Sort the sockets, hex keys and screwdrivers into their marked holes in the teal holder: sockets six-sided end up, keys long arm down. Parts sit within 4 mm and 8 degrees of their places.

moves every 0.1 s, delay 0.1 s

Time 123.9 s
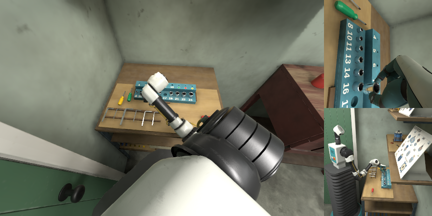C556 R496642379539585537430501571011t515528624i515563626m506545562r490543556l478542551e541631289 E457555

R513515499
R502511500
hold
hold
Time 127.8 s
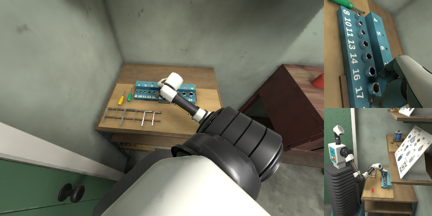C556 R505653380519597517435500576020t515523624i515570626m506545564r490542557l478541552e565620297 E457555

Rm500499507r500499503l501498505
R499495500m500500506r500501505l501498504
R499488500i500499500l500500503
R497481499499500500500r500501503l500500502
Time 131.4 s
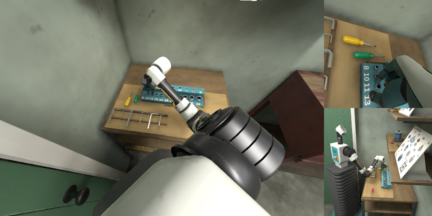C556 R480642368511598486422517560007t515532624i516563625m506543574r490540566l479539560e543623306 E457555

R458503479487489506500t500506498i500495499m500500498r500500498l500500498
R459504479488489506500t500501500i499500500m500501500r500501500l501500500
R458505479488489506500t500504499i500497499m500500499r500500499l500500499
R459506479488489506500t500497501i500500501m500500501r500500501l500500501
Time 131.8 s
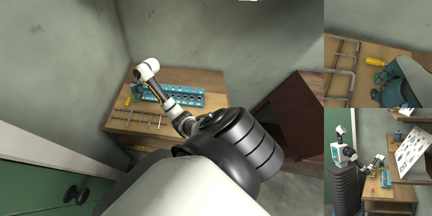C556 R463644359506595469412520543003t515535624i516561625m506544573r490540565l479539559e526624306 E457555

R459506479487489506500t500501500i500499500
R459508479487489506500t500505499i501495499m500500498r500500498l500500498
R461509480488489506500t500498500i500501500m500500501r500500501l501500500
R467512482490491505500r500500501
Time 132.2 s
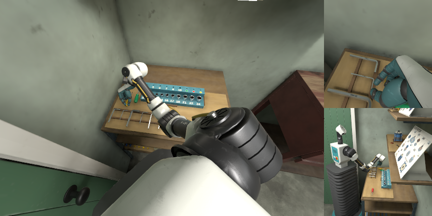C556 R446647350506588452405519524000t515538623i516558624m507544573r490540565l478539558e511621305 E457555

R474513485492493505500i499503501l500500501
R486513490496496503500t500498501
R496512495
R501507498500500500500
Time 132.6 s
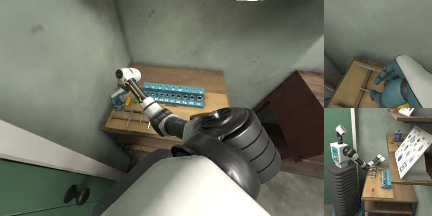C556 R437653344506583444402516513005t515533624i515561625m507543575r490540566l479539559e503618305 E457555

hold
hold
hold
R500503498
R501508498
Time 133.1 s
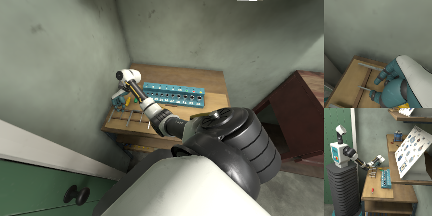C556 R437655344506583444402516513005t515533625i515561625m507543575r490540566l478539559e502618305 E457555

R501511498
R501510499
R502509498
R502508498
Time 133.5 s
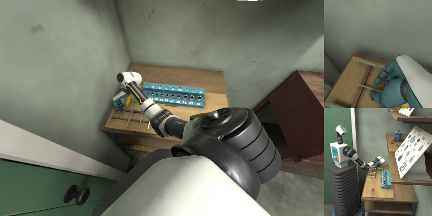C556 R437659344506583444402516513005t515533625i515561625m507543575r490540566l478539559e503619304 E457555

R501504499
hold
hold
R501500499t500506500i500497501
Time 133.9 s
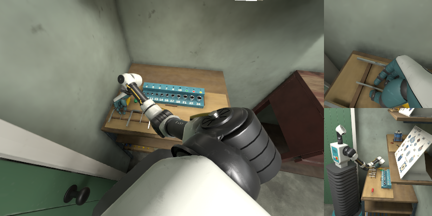C556 R437661344506583444402515513004t515533625i516560625m507543575r490540566l478539559e503619304 E457555

R501499499
Rt500506500i501496500
Rt500505500i501493500
Rt500505500
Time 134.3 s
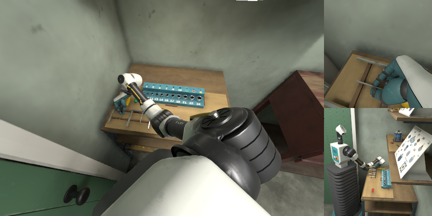C556 R437661344506583444402516513000t515538625i516556626m506543575r490540566l478539559e503619304 E457555

Rt500503499i500497499m500500499
Rt500508497i501493497m500500497r500500498l501500498
Rt500509496i501492496r500500497
Rt500507497i501493497m500500497r500500497l501500497
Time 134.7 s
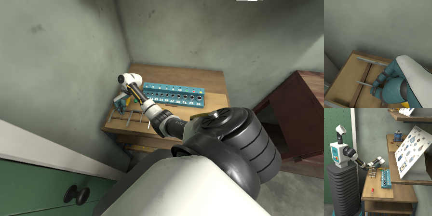C556 R438661344506583444402516513000t515540625i516555626m507544573r490540565l479539558e503619304 E457555

R500497498t500504498i500496498m500500497r500500497
R500492499m500500497r500500497l500500498
R500486499m500500497r500501498l500501498
R500483499
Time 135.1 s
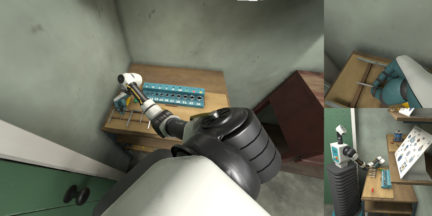C556 R438660344506583444402516513000t515539624i516555625m507544569r490540561l479539555e503619304 E457555

R500485498
hold
R500496499
hold
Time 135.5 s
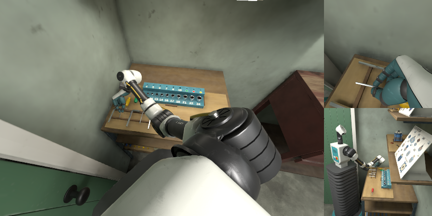C556 R438655344506583444402516513000t515539624i516555625m507544568r490541561l479540554e503619304 E457555

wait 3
R500498498
hold
hold
R502490501502498501500
R505482505504496503500
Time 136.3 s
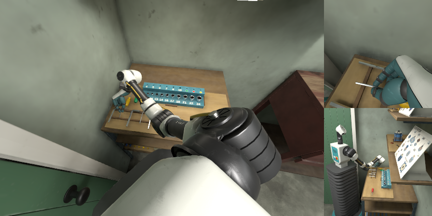C556 R438655344506583444402516513000t515539624i516555625m507544568r490541561l479540554e503619304 E457555

R509479513507492504500
R513481518510489505500
R515482521511487507500t502504499i500497499
R516483521512487507500
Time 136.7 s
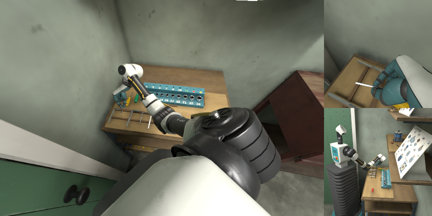C556 R441648350507588453401510504000t515539624i516555625m507544568r490541561l479540554e505617309 E457555

R517485522513487507500
R517486522513486507500
R516487522512486507500
R516488522512487507500
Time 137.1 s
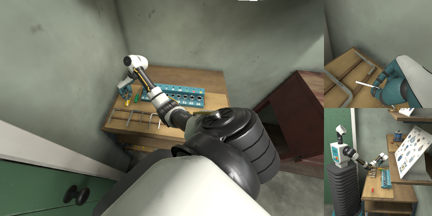C556 R448643360504596471401500485000t515539624i516555625m507544568r490541561l479540554e510614315 E457555

R517488522512487507500
R518488522512486507500
R518490522513486507500
R517491522513487508500
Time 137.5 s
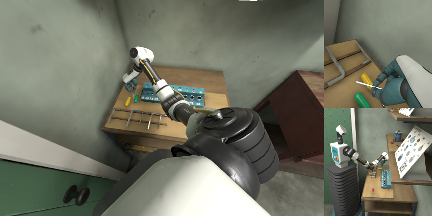C556 R455638371498599488407494465000t516539624i516555625m507544568r490541561l479540554e515609321 E457555

R517491522512487508500
R518491522512487507500
R518493522513487507500
R518494522513486507500
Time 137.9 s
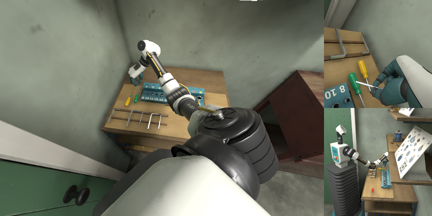C556 R462636382487599505416492446000t516539624i516555625m507544568r490541561l479540554e520605326 E457555

R517495522513486507500
R517496522512487507500
R516499520511488506500
R514502516510490505500
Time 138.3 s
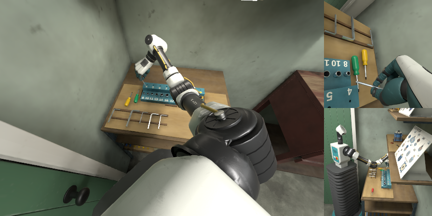C556 R468634393474595519430495429000t516539624i516555625m507544568r490541561l479540554e523599330 E457555

R509506510507493503500
R505509505504496502500
R501506500
R500501498
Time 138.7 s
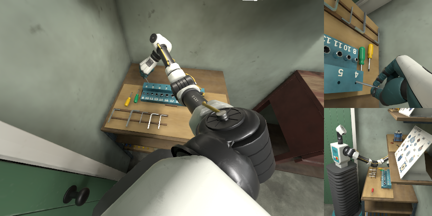C556 R472637399466591525438498421000t516539624i516555625m507544568r490541561l479540554e523596332 E457555

hold
hold
R497501498501501502500
R494503498501502504500
R494504499
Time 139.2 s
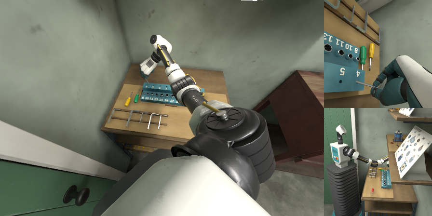C556 R472638399465590525438498422000t516539624i516555625m507544568r490541561l479540554e523596332 E457555

R495503500500500502500
R495502501500500501500
R497501501501500501500
R501499498505500506500
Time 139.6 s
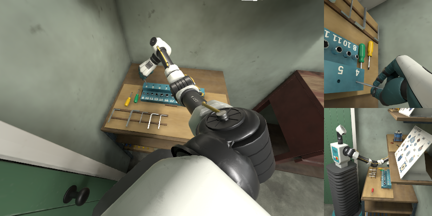C556 R469640399462589526437496422000t516539624i516555625m507544568r490541561l479540554e522596332 E457555

R505498495510500512500
R509498492512500515500
R509497491512500515500t500506498
R508498491512500515500i501495499r500501499
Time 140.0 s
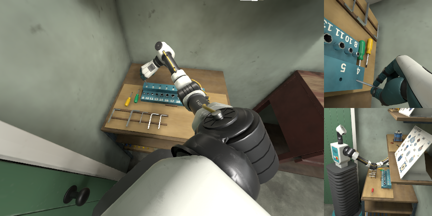C556 R471640399451579535438496422000t516539624i516555625m507544568r490541561l479540554e534602328 E457555

R507500492512500515500t501507498m500500499r499501498l500500499
R507501492512500515500t501506498m500501498l500501499
R508502492511500514500i501494498l500501499
R506503494507500509500t501507498i501493497m500500498r500501499l500501499
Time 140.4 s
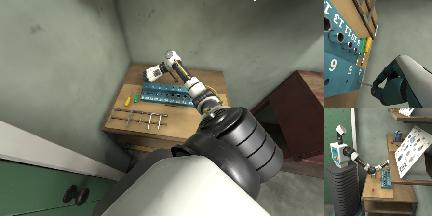C556 R473640397435560548438496421000t515540624i516555626m507544567r490542559l479541554e550606322 E457555

R503503497t501504499i501496498m500500499l500500499
Ri500497499m500500501l501499500
Rr500499501l501499501
R499499498m500499502r500499502
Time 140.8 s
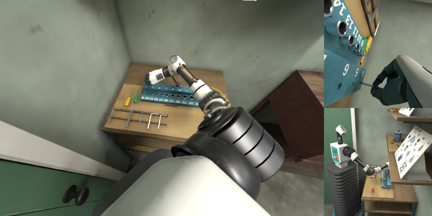C556 R474641396431551551439496421000t515540624i517555625m507544565r490542558l478541553e555607320 E457555

Rl500500501
R500499498
R500503499
R500508499
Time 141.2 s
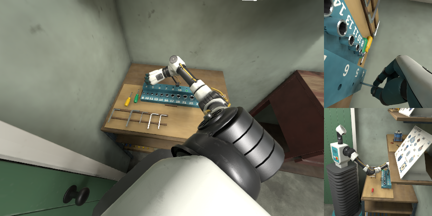C556 R474641395431551551439496421000t515540624i516555625m507543567r490541560l478540554e555607320 E457555

R499511499
R499511499
R500509498
R500507498
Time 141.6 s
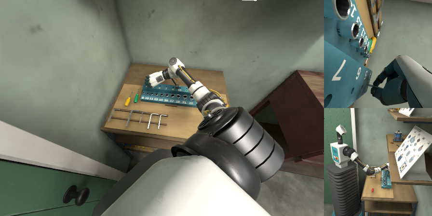C556 R474646396431551551439496421000t515540624i516555625m507543567r490541560l478540554e553608320 E457555

hold
R499500499
hold
hold
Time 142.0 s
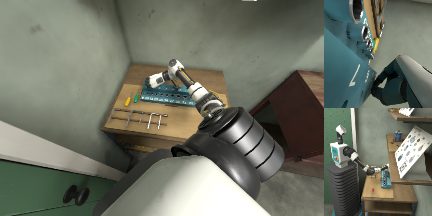C556 R474648396431551551439496421000t515540624i516555625m507543567r490541560l478540554e552609320 E457555

Rt501503499
Rt500501500i500499500
Rt500499500i500501500
Rt500497500i499503500
Rt500495500i499505500
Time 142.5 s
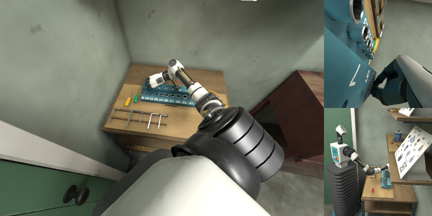C556 R474648396431551551439496421000t515539624i516556626m507543567r490541560l478540554e552609320 E457555

hold
Ri500504500
Rt501498500i500502500
Rt501498500
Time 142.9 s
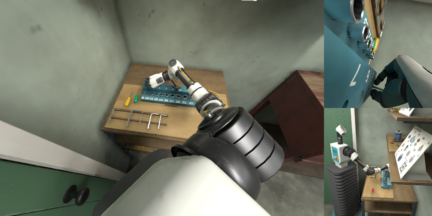C556 R474649396431551551439496421003t514535624i516560625m507544567r490541560l478540554e552609320 E457555

hold
R501497498t502498500
R506494494
R510490490
R510488486497502499500t499500500m500500502r500500502l500500502
